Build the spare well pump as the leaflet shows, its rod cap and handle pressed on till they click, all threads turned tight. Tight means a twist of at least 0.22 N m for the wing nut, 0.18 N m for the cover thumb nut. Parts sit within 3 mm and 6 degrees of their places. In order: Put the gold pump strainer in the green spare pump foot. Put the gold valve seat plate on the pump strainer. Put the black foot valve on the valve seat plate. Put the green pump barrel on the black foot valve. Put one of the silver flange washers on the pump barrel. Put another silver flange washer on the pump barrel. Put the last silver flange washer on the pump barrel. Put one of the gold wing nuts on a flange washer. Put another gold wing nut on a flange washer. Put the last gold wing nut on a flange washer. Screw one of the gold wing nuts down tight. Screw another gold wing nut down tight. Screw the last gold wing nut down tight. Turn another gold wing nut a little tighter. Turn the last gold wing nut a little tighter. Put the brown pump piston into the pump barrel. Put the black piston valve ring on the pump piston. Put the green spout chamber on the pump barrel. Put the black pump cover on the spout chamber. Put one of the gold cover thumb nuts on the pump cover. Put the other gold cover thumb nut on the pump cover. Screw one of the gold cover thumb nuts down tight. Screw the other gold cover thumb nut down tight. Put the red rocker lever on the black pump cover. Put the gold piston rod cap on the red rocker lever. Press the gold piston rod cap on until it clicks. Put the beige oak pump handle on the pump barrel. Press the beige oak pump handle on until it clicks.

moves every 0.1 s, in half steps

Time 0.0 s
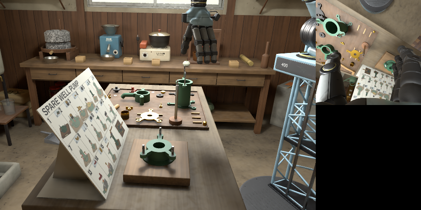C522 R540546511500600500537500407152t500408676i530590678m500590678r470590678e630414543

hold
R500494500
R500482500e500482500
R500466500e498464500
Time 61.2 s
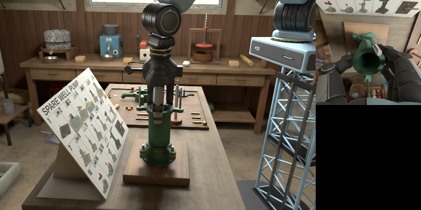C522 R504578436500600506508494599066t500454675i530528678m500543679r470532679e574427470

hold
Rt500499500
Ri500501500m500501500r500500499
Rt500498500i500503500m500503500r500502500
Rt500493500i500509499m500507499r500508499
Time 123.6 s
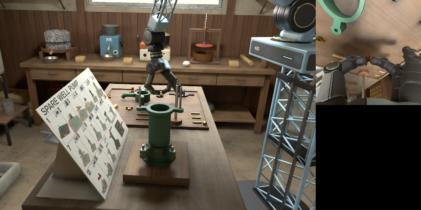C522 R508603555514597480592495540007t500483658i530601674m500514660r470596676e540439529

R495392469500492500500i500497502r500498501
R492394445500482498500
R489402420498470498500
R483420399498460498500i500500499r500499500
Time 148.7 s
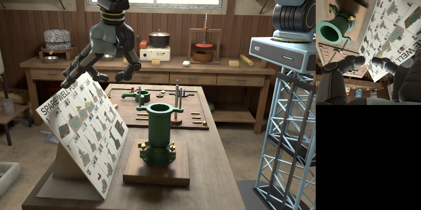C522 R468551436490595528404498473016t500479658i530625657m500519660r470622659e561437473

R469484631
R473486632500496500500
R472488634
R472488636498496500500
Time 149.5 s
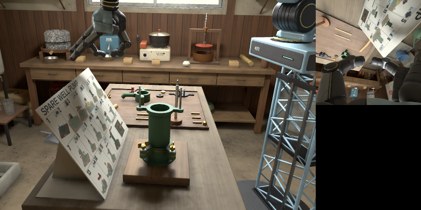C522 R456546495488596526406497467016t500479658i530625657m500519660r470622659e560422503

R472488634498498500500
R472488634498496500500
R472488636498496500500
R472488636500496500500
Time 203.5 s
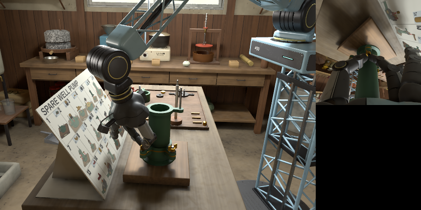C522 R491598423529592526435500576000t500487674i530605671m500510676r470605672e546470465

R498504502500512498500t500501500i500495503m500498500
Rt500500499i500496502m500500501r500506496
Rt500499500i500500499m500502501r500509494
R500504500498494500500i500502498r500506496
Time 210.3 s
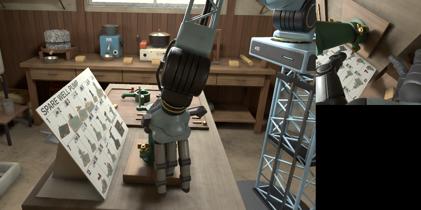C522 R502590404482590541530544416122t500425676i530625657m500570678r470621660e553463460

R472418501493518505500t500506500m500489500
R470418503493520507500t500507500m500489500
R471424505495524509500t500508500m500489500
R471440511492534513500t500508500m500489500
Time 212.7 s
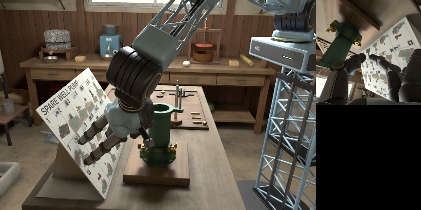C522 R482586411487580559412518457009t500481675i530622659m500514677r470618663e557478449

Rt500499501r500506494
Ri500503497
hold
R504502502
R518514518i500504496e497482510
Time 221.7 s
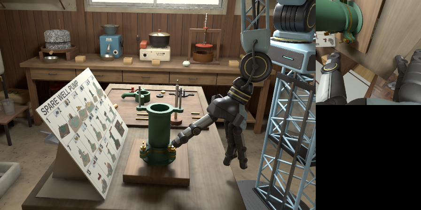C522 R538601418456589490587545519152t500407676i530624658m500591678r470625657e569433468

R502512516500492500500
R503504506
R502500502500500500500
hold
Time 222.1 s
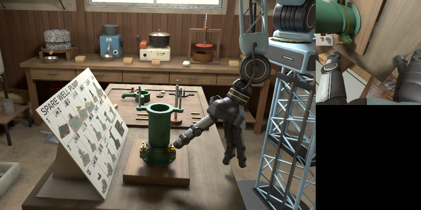C522 R539603420456589489586545522152t500407676i530624658m500591678r470625657e567434469

hold
hold
R496510504
R493518507
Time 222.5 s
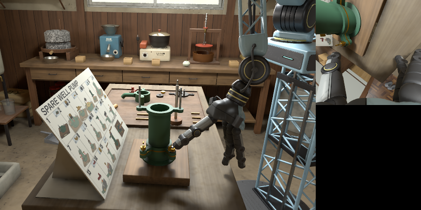C522 R538604421456589489586545522152t500407676i530624658m500591678r470625657e567435469

R493518507
R496512504
R488506501
R476502501
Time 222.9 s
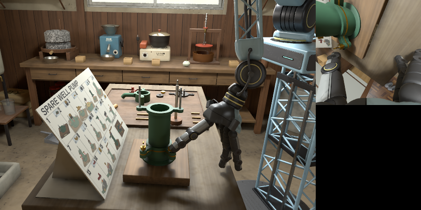C522 R536607422456589489586545522152t500407676i530624658m500591678r470625657e564437469

R469500508
R472500515
R479500522
R487500529
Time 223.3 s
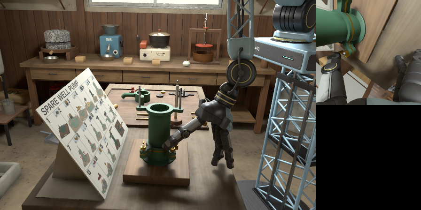C522 R531607425456589489586545523152t500407676i530624658m500591678r470625657e562437472

R496500532
R506500531
R517502526t500501500
R526502519t500502500
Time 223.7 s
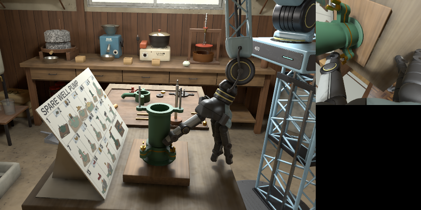C522 R532607431456589489586546523152t500404675i530624658m500591678r470625657e560436475

R531500512t500504501
R530500503
R522502501t500506502
Rt500507503
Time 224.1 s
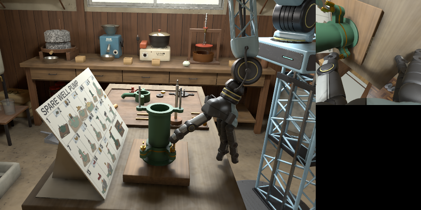C522 R537607432455589489586546522152t500403673i530624658m500591678r470625657e561436475

Rt500509504
Rt500509504
Rt500508503m500498500
R496500502t500506503m500495500
R492496503t500505503m500492500
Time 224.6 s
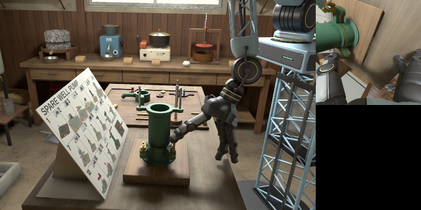C522 R536606432455589489586546522152t500405674i530624658m500586678r470625657e561436475

R494488499t500504502m500491500
R499478494500502498500m500490499
R502472484496512496500m500490500
R502474480493524493500m500490500
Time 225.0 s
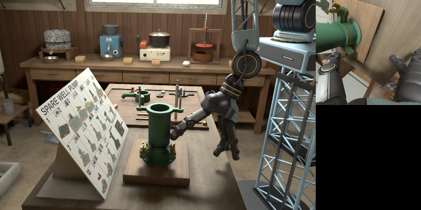C522 R536602430457589490588545516142t500408676i530624658m500573678r470625657e564432476

R500480480491530491500m500490500
R500486480489532491500m500489500
R500488480489532493500m500489500
R500490482489532495500m500489500
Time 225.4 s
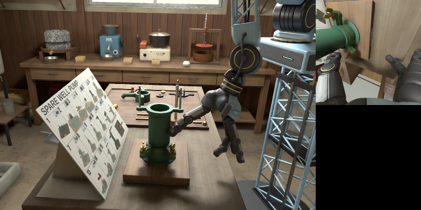C522 R536599426460591492591540493130t500408676i530624658m500562678r470625657e566430476

R500492482489532495500m500489500
R500492482487532494500m500489500
R498494482486532496500m500488500
R498494484486532498500m500488500
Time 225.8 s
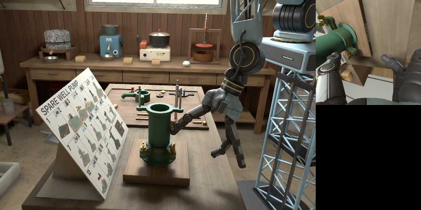C522 R536597421461592493587534464115t500408676i530624658m500546678r470625657e566430476

R496494483486532498500m500488500
R496494485488532499500m500489500
R496494485488532501500m500489500
R494492483486532500500m500489500
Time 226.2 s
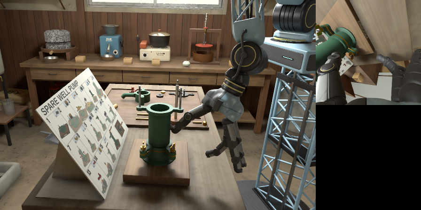C522 R535596418459591494575529440101t500408676i530624658m500532678r470625657e566431476

R492492485486532502500m500488500
R489494487488532503500m500488500
R491494487487532505500t500504502i500501499m500496499e497508494
R489494489487532505500t500516504i500498501m500484493r500496503
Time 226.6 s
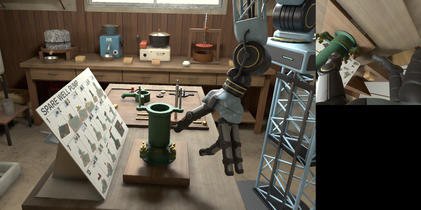C522 R533594415456590495557524421088t500410677i530623658m500521678r470624657e565432475

R485494490487532507500t500502500i500501499m500497500r500500499
R485492488487532507500t500501499m500499502r500501499
R487494488489532507500t500501497r500503498
R485494490489534509500t500507499m500501501
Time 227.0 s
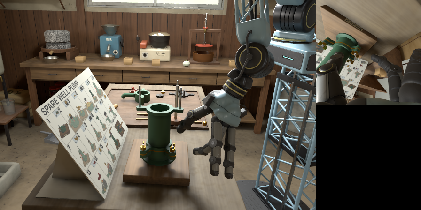C522 R529593413451587499534518408078t500416677i530622659m500517678r470625656e566433472

R483494490489534509500t500510499
R481492488491532509500t500510500
R479492488493528509500t500511500
R481494488493524509500t500511500
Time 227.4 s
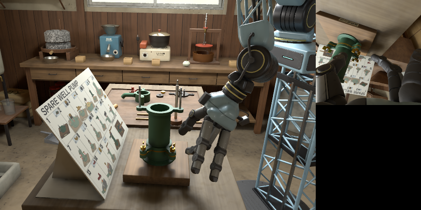C522 R525591410445584505510513401066t500428676i530622659m500517678r470625657e567435468

R489496493495516507500t500512500
R496500498t500512500
Rt500512500
R498498500500500500500t500512500
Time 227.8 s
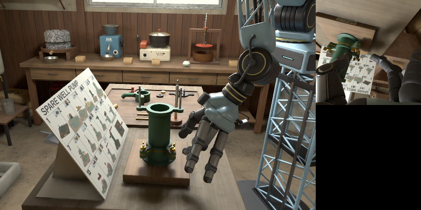C522 R524591409444582507505511401052t500442676i530622659m500517678r470625657e567437466

Rt500512500
Rt500511500
Rt500511500
Rt500511500
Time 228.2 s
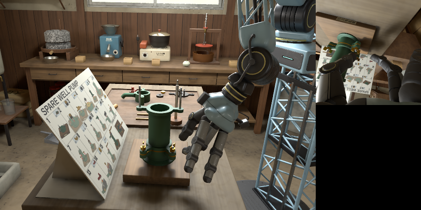C522 R524591409444582507505511401039t500455676i530622659m500517678r470625657e567437466

Rt500512500
Rt500512499
Rt500513499
Rt500512500
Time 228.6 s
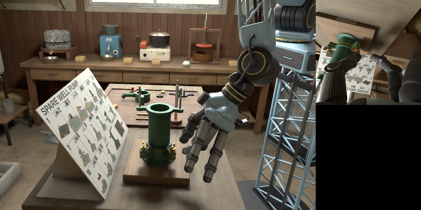C522 R524591409444582507505511401025t500469676i530622659m500517678r470625657e567437466

Rt500512500
Rt500506498i500501499m500490496r500499501
Rt500501500i500502498m500501500r500499500
Rt500502500m500502501
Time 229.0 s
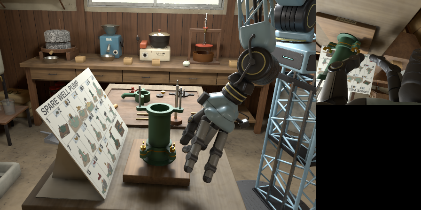C522 R524591409444582507505511401015t500476675i530622660m500514677r470622659e567437466

R497500506t500503500m500498500
R483502526t500512496i500499500m500481492r500500499
R469502543t500501500i500503497m500502500r500505495e483494526
R466504546t500500501i500505496r500505496e481496528
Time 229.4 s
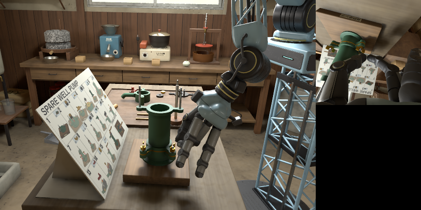C522 R519591415444582507505511401004t500482674i530619662m500509675r470618663e566436469

R476506537i500508493r500505496
R488504521i500505496m500505502r500505496
R495502507i500501499r500504496
Rr500503497
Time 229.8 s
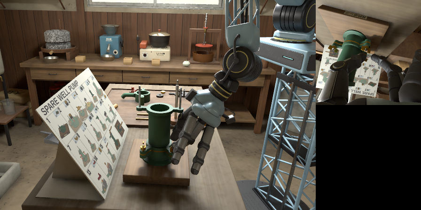C522 R517592419444582507505511401013t500481675i530625657m500518678r470622659e564436471

R498500504r500503497
Rr500504496
Rt500499501
R498498502
Rt500498501r500503497
R498502504
R493514509
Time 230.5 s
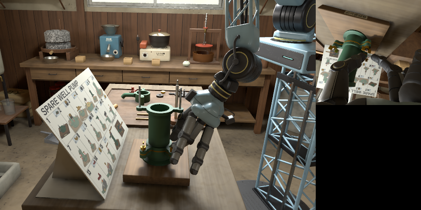C522 R517592419443582507504511401014t500480676i530625657m500518678r470621660e564436471

R490524513t500499500
R495528509r500503497
R497522506498506496500
R496516504493524487500t500501499
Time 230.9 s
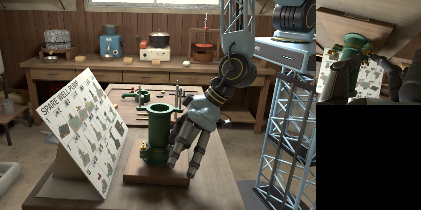C522 R515598421446584508501510401016t500479676i530625657m500518678r470620661e561439471

R494506499486542478500r500503497
R494500499483550476500e463510542
R496500500482552478500m500499500r500503497
R496500500487556486500r500503497
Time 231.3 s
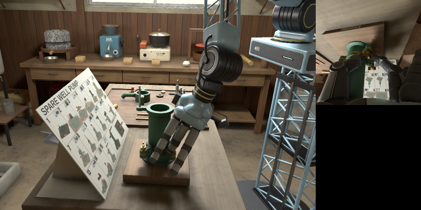C522 R515598421464592514465501406017t500479676i530625657m500519678r470618663e555441478

R496500498494558495500r500506494
R498500496498558498500t500503499
R498500496500552498500m500498499e489524487
R498500498500530500500t500504499
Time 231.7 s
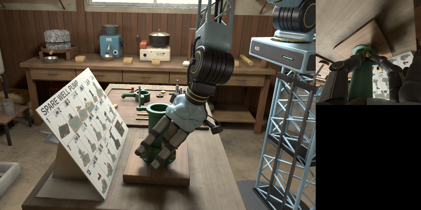C522 R514598421473593525432500427017t500478676i530625657m500519678r470619662e553445475

Rm500497500
R502500500500502500500m500497500
Rt500507498i500497503m500491497r500504497
Rt500509497i500493506m500486495r500499501
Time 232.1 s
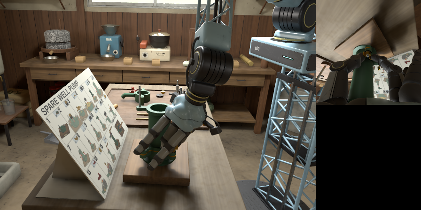C522 R514598421473593526431500427016t500479676i530623658m500518678r470620661e553446475

Rt500508497i500493506m500489496r500494504
Rt500511496i500492506m500485494r500493505
Rt500519492i500492506m500473487r500495504
R500502500500508500500t500525488i500492506m500464480r500492505
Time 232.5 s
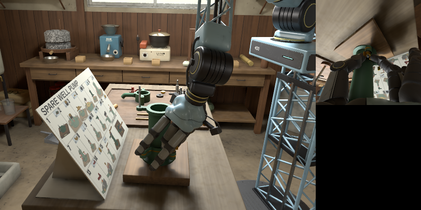C522 R514598421473593526431500428010t500482675i530613666m500515677r470614666e553446475

R500500500500528500500i500492505m500466482r500492505
R500500496502544500500t500521490i500493505r500494504
R500500496506552503500t500519491i500494504m500468483r500493504
R501500494511554505500i500495503m500469484e498538468
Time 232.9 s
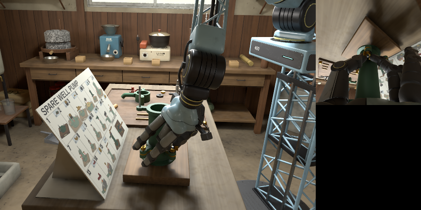C522 R514598421481592535412500453007t500484674i530605672m500514677r470603673e552450472

R499500494517554508500t500518492i500499500m500470485
R499502494519554506500i500499500r500496502
R497502494520556504500t500517492i500498501m500471485r500496502
R497502494518550502500t500517493i500495502m500472486
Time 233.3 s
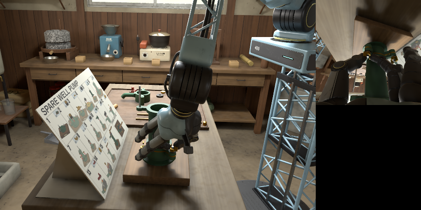C522 R514598421495585552401501489008t500483675i530602673m500515677r470598675e552460463

R499502494510530501500t500516493m500473487r500497501
R500500496i500496502m500474487
Rt500516493i500495502r500498501
Rm500475488
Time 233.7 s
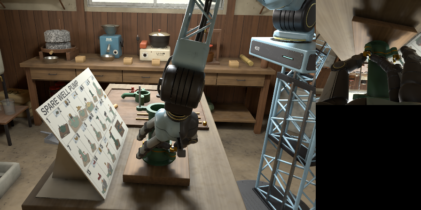C522 R514598421498584554400501496009t500483675i530596676m500515677r470596676e552464461

R502500496498496500500t500510496i500499500m500483493r500499500
R504500498488470499500t500502499i500503499m500496499r500500499e501466522
R506494499482456498500t500499500m500501500r500501499
R506480499488470499500m500501500r500501500
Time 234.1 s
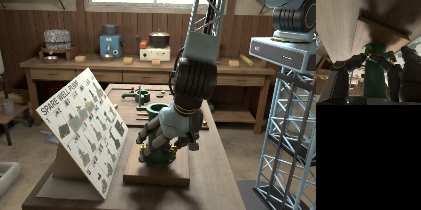C522 R515597421488588546404501473010t500482675i530598675m500515677r470595676e552458465

R509468493496488500500
R517458488500486500500i500502499r500502499
R525456489500470500500i500514492m500501501r500515492e523456509
R532466502502450498500t500499501i500516490m500502501r500519489e524448515
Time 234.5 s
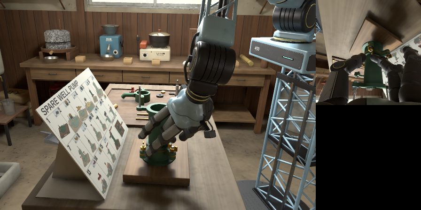C522 R519589418480589542410500456011t500482675i530606671m500516678r470605671e556449467

R532480518504436498500i500516489r500518488e528444519
R527488527504432500500i500514490r500514490e528442523
R524492533504432500500t500499500i500510492m500501500r500510492e525446527
R518496538504432500500i500506495r500506495
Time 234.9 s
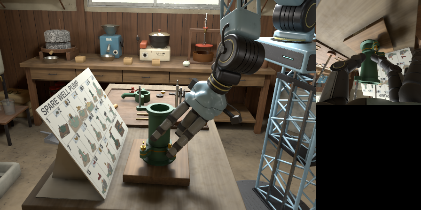C522 R524587424461587529444503417013t500481676i530622659m500517678r470622659e562437472

R512500540504432500500i500503497r500503497
R510498539504432500500
R508498537502432500500e513460542
R504498535502436500500e512464540
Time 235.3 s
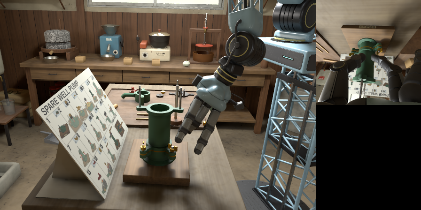C522 R526587432450586508493505400014t500480676i530624657m500517678r470624657e567427479

R500500534502440502500e514468532
R499498528502442502500
R499498528502446502500
R495498530500448502500
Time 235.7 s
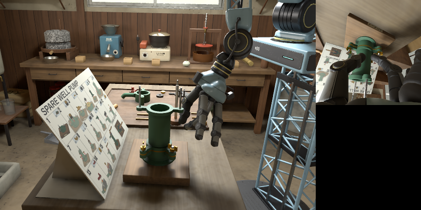C522 R526586438450586488535507407014t500480676i530624657m500517678r470624657e568421488

R495500528500448502500
R495500526500446502500
R493500525500448502500
R491498525500448502500
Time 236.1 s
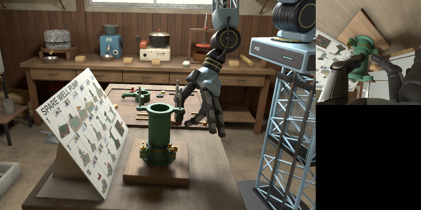C522 R525587443456585472565509424014t500480676i530624657m500517678r470624657e561420504

R491498523498450502500
R490500519498458502500e459518596
R488500515498468502500e459526596
R490500513498472502500e460530598
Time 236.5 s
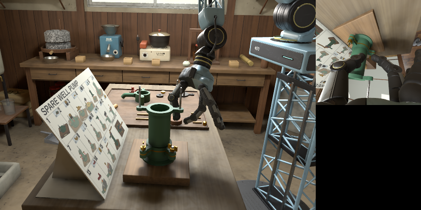C522 R523587447467585458586510451014t500480676i530624657m500517678r470624657e554423523

R492498513498472502500e465532597
R490498513498472502500e471532593
R488500517498464502500e474538600
R486498520496456502500e478540602
